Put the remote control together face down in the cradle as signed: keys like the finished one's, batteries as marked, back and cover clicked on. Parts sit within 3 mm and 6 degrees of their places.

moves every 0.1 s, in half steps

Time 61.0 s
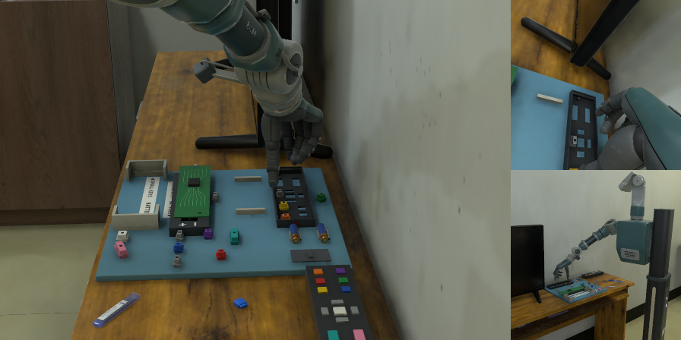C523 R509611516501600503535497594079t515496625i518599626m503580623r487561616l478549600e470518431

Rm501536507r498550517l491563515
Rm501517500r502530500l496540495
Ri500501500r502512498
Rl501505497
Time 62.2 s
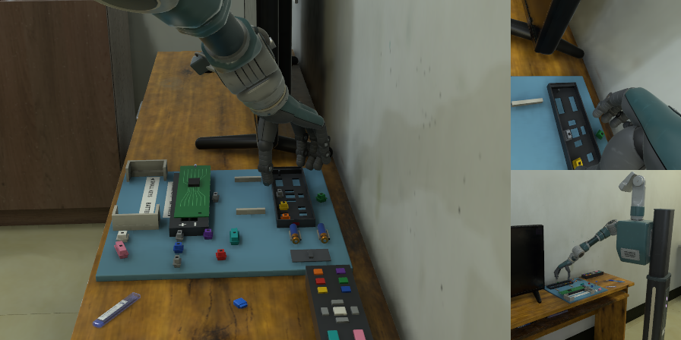C523 R510611513501600501572499569068t515506624i521589625m504590625r488589622l473590609e470519429

R506498487498568499500
R506500485497574500500
R506502485499574502500
R505504486499564502500e504520529
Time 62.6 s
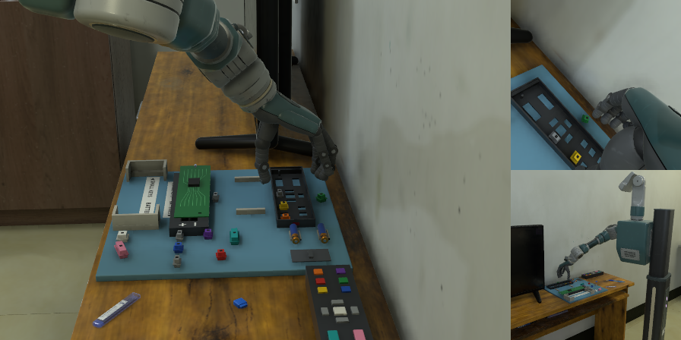C523 R512612510501600500597500524067t515506624i521588625m504588625r488588622l472590609e469527430

R502508490499552502500e504516532
R502514494497534500500e503514527
R500520497499518502500e500516517
R498514499e500510507
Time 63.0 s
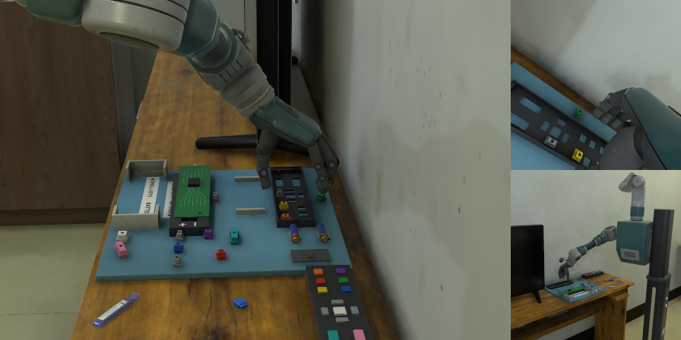C523 R512615508499600499600501503067t515506624i521588625m504588625r488588622l472590609e469530434

Re499506502
R497500500
R497500500
hold
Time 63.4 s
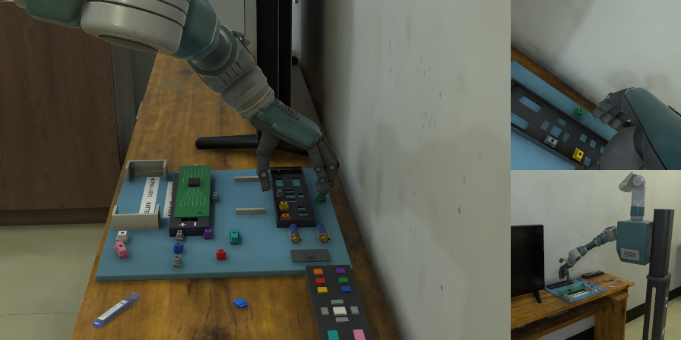C523 R512615508499600499600501503067t515506624i521588625m504588625r488588622l472590609e469531434

hold
hold
R499498502
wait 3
R499516502
R498532503
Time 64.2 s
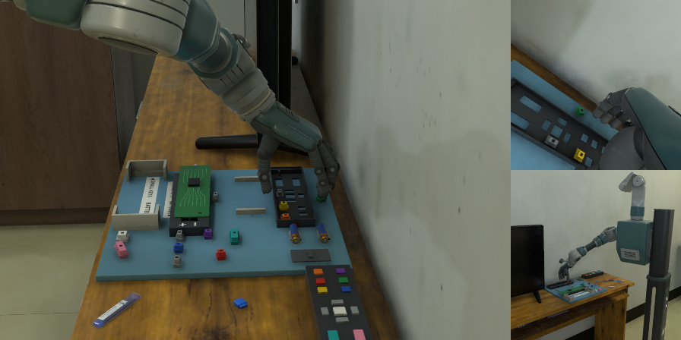C523 R512617508499600499600501503067t515506624i521588625m504588625r488588622l472590609e469532435

R496536502
R497526500e499514512
R497516500e500504507
hold
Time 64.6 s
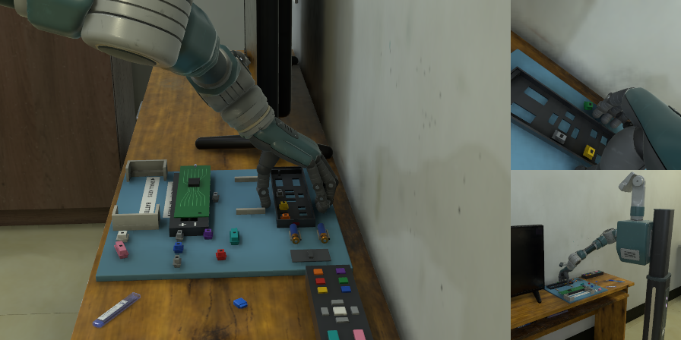C523 R512622508499600499600501503067t515506624i521588625m504588625r488588622l472590609e469535437

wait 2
Rt500505500i500494500m500495500r500495500l500496500
hold
Rt500505500i500495500m500495500r500495500l500496500
Rt500505500i500495500m500495500r500495500l500495500
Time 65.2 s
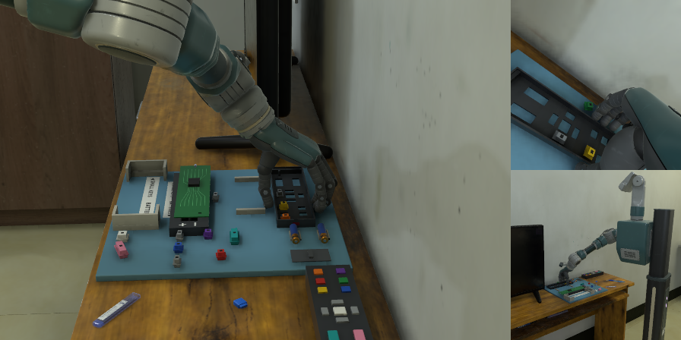C523 R512622509500600499600501503057t515511624i521582625m504583625r488583622l473586609e469535437

Ri500495500m500495500r500495500l500495500
Rt500499500i500495500m500495500r500495500l500495500
Rt500502500i500499500m500500499r500495500l500496500
Rt500508500i500498500r500497500l500497500
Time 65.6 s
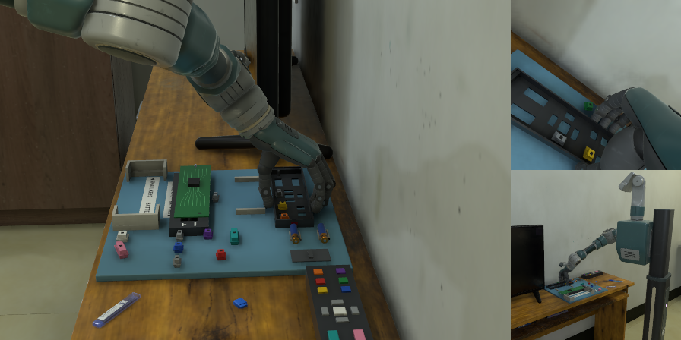C523 R512622509500600499600501503054t515510624i521579625m504579625r488578622l473579609e469535437

Rt500514499i500497500m500500499r500499500
Rt500514499i500496500m500498500
Ri500494499m500497500l500499500e496514495
R499498502i500493499m500496500e489536488
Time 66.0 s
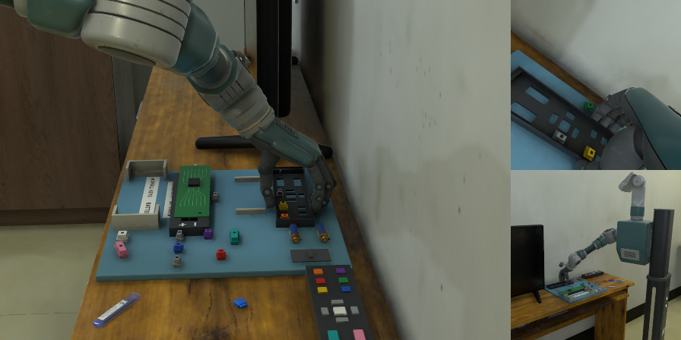C523 R512622509500600499600500503052t516513625i521580626m504580625r488579622l473577609e469535436

Rl500499500e482552480
R498498499e478558482
Re476558486
R500498500e474558489
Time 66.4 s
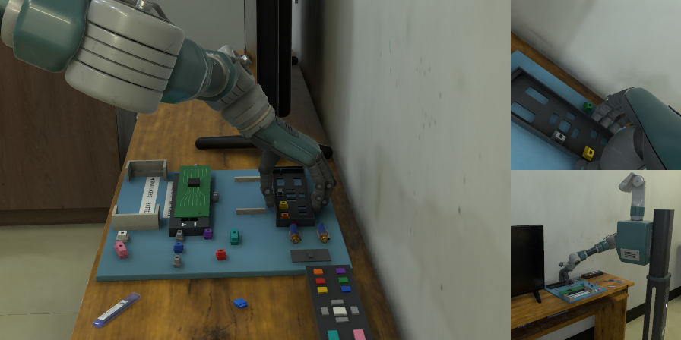C523 R512622509499600499600501503052t516513625i521579625m504580625r488579622l472577609e464546433

Re471558492
Re470556494
Re468556500
R497498500e467556502
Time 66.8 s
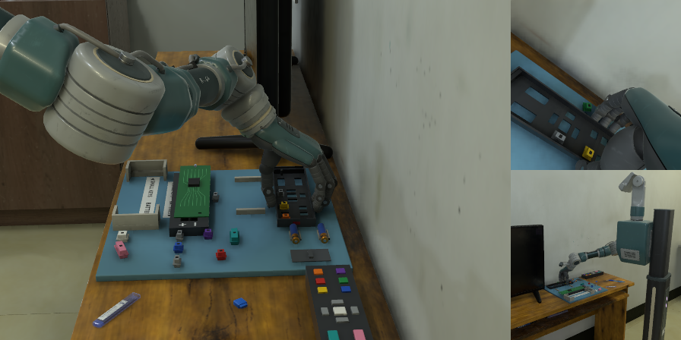C523 R512622509499600499600501504052t516513625i521579625m504580625r488579622l472577609e458558431

R498496499e468550504
R498474499e483524500
R497446500
R489430505500486497500
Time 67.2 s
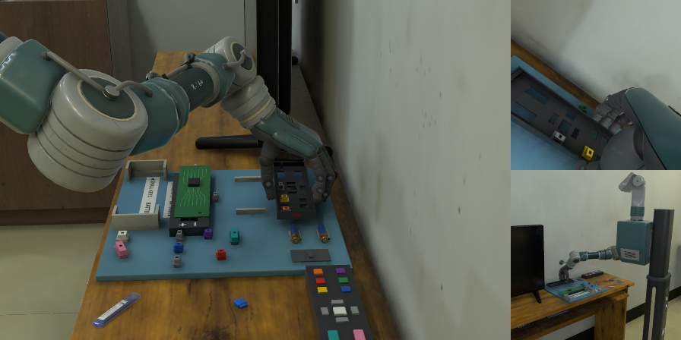C523 R512617509499600499600501504052t516513625i521579625m504580625r488579622l472577609e455564431

R480434508500470497500
R469452510500456497500
R462472512500446497500
R459488513500440497500
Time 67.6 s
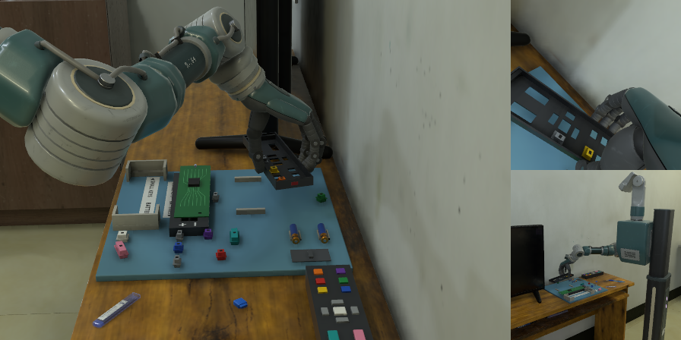C523 R507607510501600498595499532052t516513625i521579625m504580625r488579622l472577609e456559424

R459496513501440498500e499478460
R459498513501440498500t499512499
R458498515502440497500
R458498515502440497500
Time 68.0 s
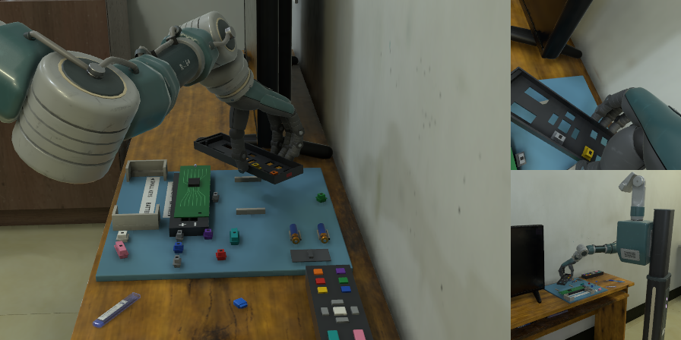C523 R499607513503600500572498569052t515513625i521579625m504580625r488579622l472577609e455555417

R459498513501440498500
R459498513501440498500
R459500513501440498500
R459500513503440500500
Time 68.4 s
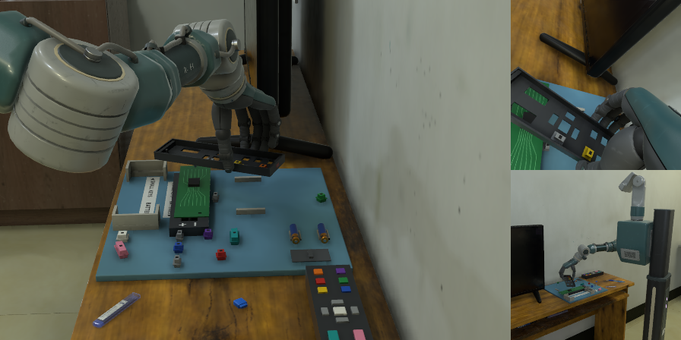C523 R492606515504600502541496591052t515513625i521579625m504580625r488579622l472577609e456551414

R459500513503440500500
R459500513503440500500
R459498513504440498500
R459498513503440500500
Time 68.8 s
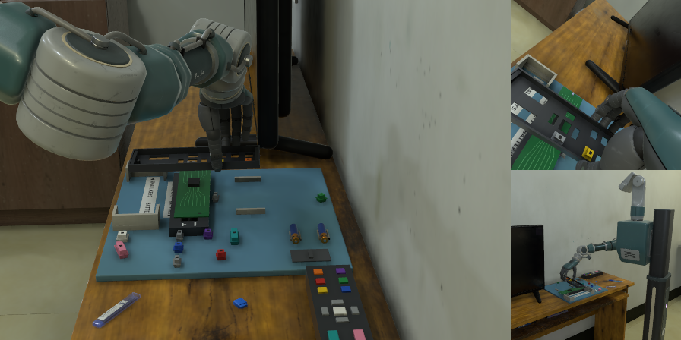C523 R482607518502600506494494600052t515513625i521579625m504580625r488579622l472577609e458549415

R459500513503440500500
R458500515503438500500
R458500515503438500500
R459498513502440501500
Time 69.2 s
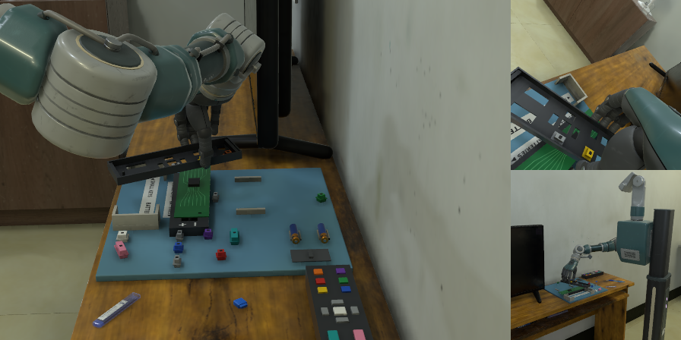C523 R474607521499600509453492588052t515513625i521579625m504580625r488579622l472577609e460551422

R460498511502440501500
R459500513502440501500
R459500513503440502500
R459500513503440502500
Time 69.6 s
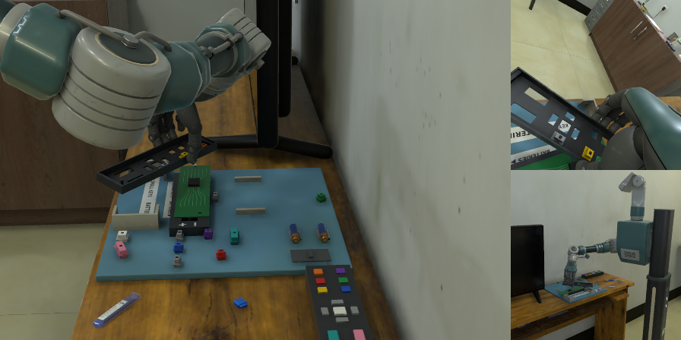C523 R466607523493599509420489559052t515513625i521579625m504580625r488579622l472577609e462553433

R461500514502440501500
R461502514500440503500
R461502514500442503500e507492566
R462504512500448503500e508488562
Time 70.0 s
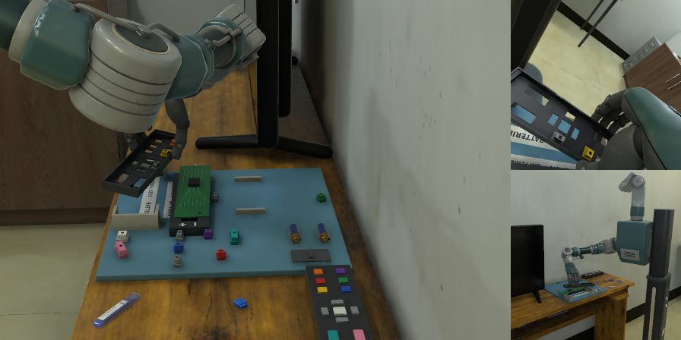C523 R458607526488599507403487520052t515513625i521579625m504580625r488579622l472577609e463553446

R468508512500454500500e505486555
R477514508500468500500
R488518504499484502500
R494514501499494502500
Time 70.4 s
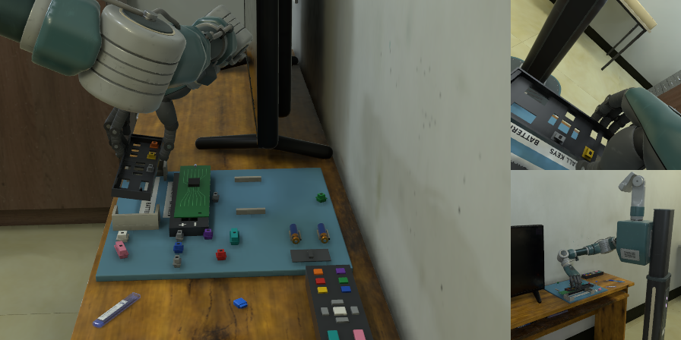C523 R453609527485599504401486497052t515513625i521579625m504580625r488579622l472577609e463552454

hold
hold
R497500500
hold
R496506502501500498500
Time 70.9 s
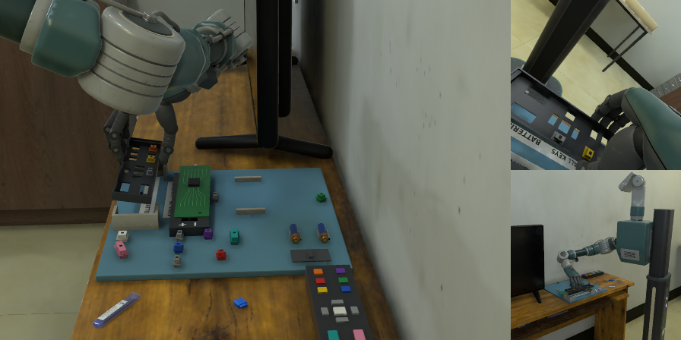C523 R453610527485599503401485496052t515513625i521579625m504580625r488579622l472577609e463552455

R496512502502498497500
R496518502
R496518502
R497514498
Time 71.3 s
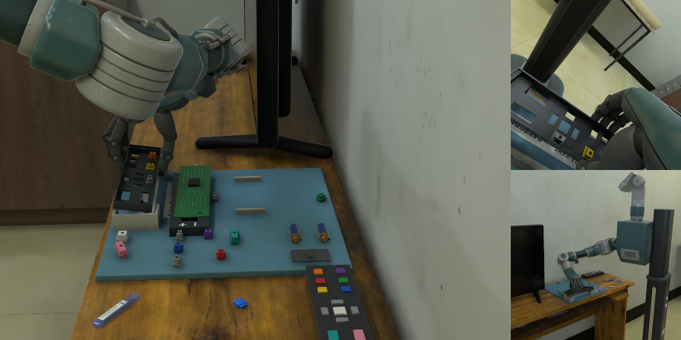C523 R452614527486599504401486495052t515513625i521579625m504580625r488579622l472577609e462554455

R499506494
R499506494496500499500
R499510502488500499500
R502508504
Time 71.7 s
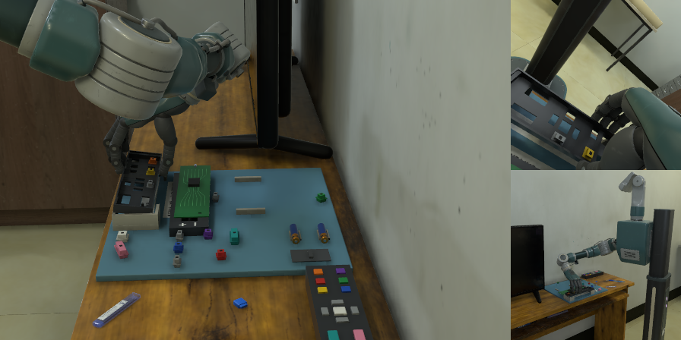C523 R453616527486599499401486495052t515513625i521579625m504580625r488579622l472577609e462554456

R508504503
R504502501500500493500
R496504502500500483500
R493506503500500478500
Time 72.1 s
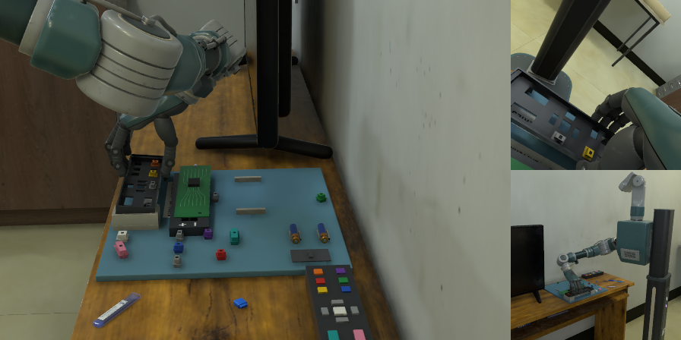C523 R453617527494600499400494495052t515513625i521580625m504580625r488580622l472577609e462554457

R493508503500500478500
R494510501
R494512501e502498501
R496512502
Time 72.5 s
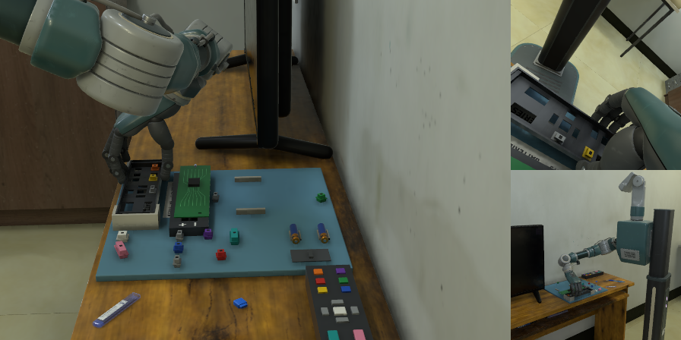C523 R453619527501600499400501495052t515513625i521579625m504580625r488580622l472577609e462553456

R499510502
R497506500
hold
hold
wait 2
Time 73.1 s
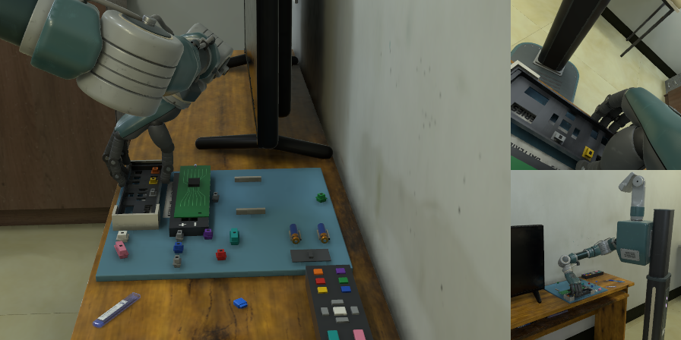C523 R453620527501600499400501495052t515513625i521579625m504580625r488580622l472577609e462553456

hold
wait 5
Rt501512498
hold
hold
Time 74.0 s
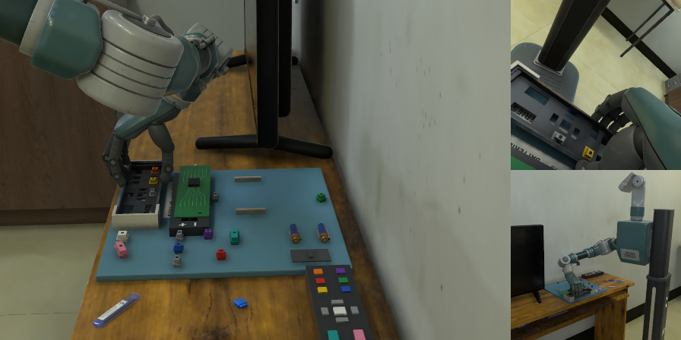C523 R453620527501600499400501495052t515513624i521579625m504580625r488580622l472577609e462553456

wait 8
Rt500507500i499496500m500498500r500499500
Rt500501500i500499500m500499500r500499500
Rt500499500i500501500m500501500r500501500l500501500
Rt500499500i500502500m500502500r500502500l500502500
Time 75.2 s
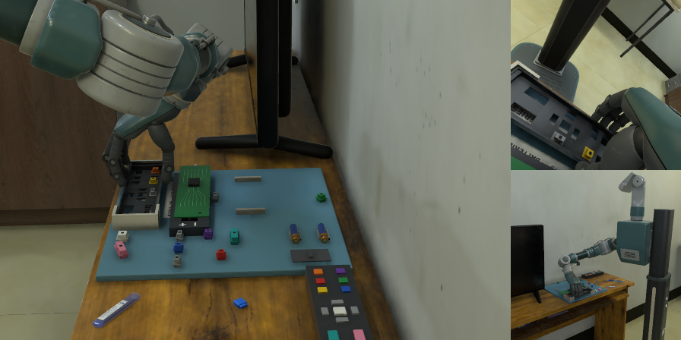C523 R453620527501600499400501495054t515511624i521581625m504581625r488580622l472577609e462553456

Rt500499500i500502500m500503500r500503500l500503500
Rt500498500i500503500m500503500r500503500l500503500
Rt500495500i500506500m500505500r500507500l500507500
Rl500510500
Rt500497500m500503500
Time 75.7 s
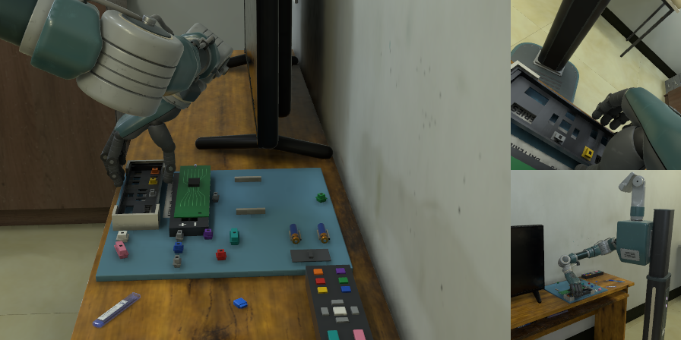C523 R453620527501600499400501495064t515507624i521586625m504586625r488587622l472586609e462553456

hold
R497492500
R498472499
R503456492501508498500
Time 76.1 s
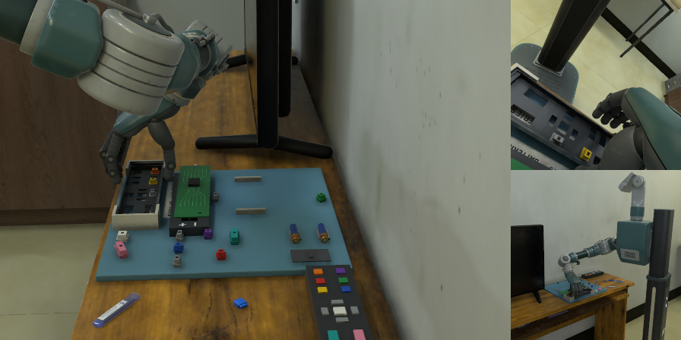C523 R453618527501600499400501495066t515506624i521587625m504587625r487588622l472590609e463553455

R512460476501524498500
R518472464500536500500
R519484459500538500500
R513492470500530500500
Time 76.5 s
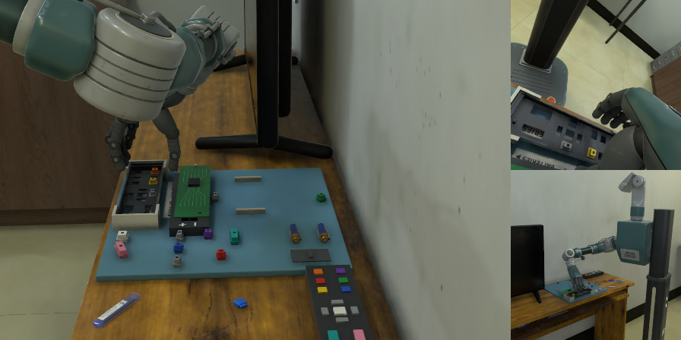C523 R456612520502600500401502516066t515506624i521587625m504587625r488588622l472589609e464551443

R506498485500518500500
hold
hold
hold
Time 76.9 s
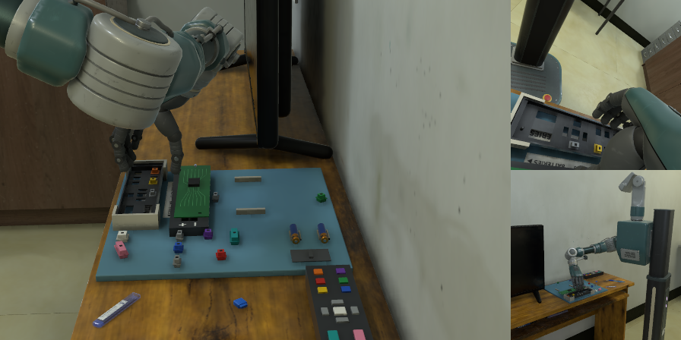C523 R457611518502600500403502524066t515506624i521587625m504587625r488588622l472589609e464551439

Rt500499500i500502500m500497499r500499499
Rt500494501i498508501m501480492r500488498l501496501
Rt500488500i496514500m501464475r501467485l504473499
Rt500485499i495514498m502464459r502455461l507451480
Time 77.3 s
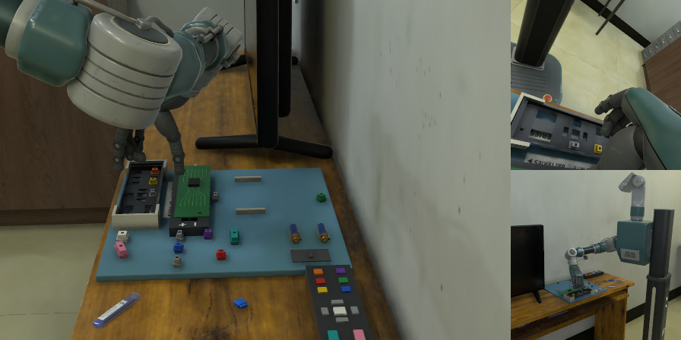C523 R457611518502600500403502524066t515497625i518600626m504557608r488563613l475570610e464551439

Rt500488498i496509497m503478460r502468453l505457459
Rr501487463l502480454
Rm500499491l500499473
Rm500500497r500500494
